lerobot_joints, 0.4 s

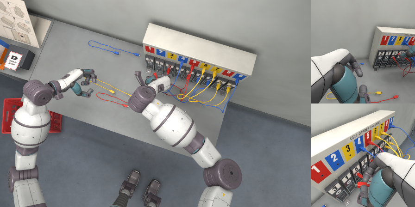R joints 71 7 -77 89 24 -96 141, 731 193 229, 35 44 -83, 56 -81 -19, 0, tips 25 43 133, 27 72 135, 9 56 79. L joints 6 42 22 114 68 -79 30, 552 435 267, 6 -60 -80, -98 -19 7, 14, tips 24 -34 133, 26 -82 136, 9 -54 93. Torso joints 567. Base. Camera 463 57 1286, 14 7 -99, 43 -90 -1
{"right_j1.pos": 71.3, "right_j2.pos": 7.4, "right_j3.pos": -76.7, "right_j4.pos": 88.9, "right_j5.pos": 24.3, "right_j6.pos": -95.9, "right_j7.pos": 140.7, "right_grip.pos": 0, "right_thumb_x.pos": 24.9, "right_thumb_y.pos": 43.4, "right_thumb_z.pos": 132.9, "right_index_x.pos": 27.0, "right_index_y.pos": 71.6, "right_index_z.pos": 135.0, "right_middle_x.pos": 9.0, "right_middle_y.pos": 55.8, "right_middle_z.pos": 79.0, "left_j1.pos": 6.0, "left_j2.pos": 42.3, "left_j3.pos": 22.3, "left_j4.pos": 114.3, "left_j5.pos": 68.1, "left_j6.pos": -78.7, "left_j7.pos": 30.3, "left_grip.pos": 11, "left_thumb_x.pos": 24.2, "left_thumb_y.pos": -34.3, "left_thumb_z.pos": 133.4, "left_index_x.pos": 26.0, "left_index_y.pos": -82.3, "left_index_z.pos": 135.6, "left_middle_x.pos": 8.7, "left_middle_y.pos": -54.4, "left_middle_z.pos": 92.9, "t1.pos": 566.6, "forward.pos": 0.0, "left.pos": 0.0, "turn_left.pos": 0.0}

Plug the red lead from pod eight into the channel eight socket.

{"right_j1.pos": 70.1, "right_j2.pos": 14.1, "right_j3.pos": -66.3, "right_j4.pos": 95.4, "right_j5.pos": 32.9, "right_j6.pos": -104.5, "right_j7.pos": 146.9, "right_grip.pos": 0, "right_thumb_x.pos": 27.3, "right_thumb_y.pos": 59.4, "right_thumb_z.pos": 124.8, "right_index_x.pos": 29.9, "right_index_y.pos": 57.1, "right_index_z.pos": 126.6, "right_middle_x.pos": 8.9, "right_middle_y.pos": 55.8, "right_middle_z.pos": 78.9, "left_j1.pos": 5.9, "left_j2.pos": 42.3, "left_j3.pos": 22.2, "left_j4.pos": 114.2, "left_j5.pos": 68.0, "left_j6.pos": -78.7, "left_j7.pos": 30.3, "left_grip.pos": 11, "left_thumb_x.pos": 24.0, "left_thumb_y.pos": -33.7, "left_thumb_z.pos": 133.4, "left_index_x.pos": 25.5, "left_index_y.pos": -82.4, "left_index_z.pos": 135.3, "left_middle_x.pos": 8.7, "left_middle_y.pos": -54.0, "left_middle_z.pos": 92.1, "t1.pos": 567.0, "forward.pos": 0.1, "left.pos": 0.0, "turn_left.pos": 0.0}
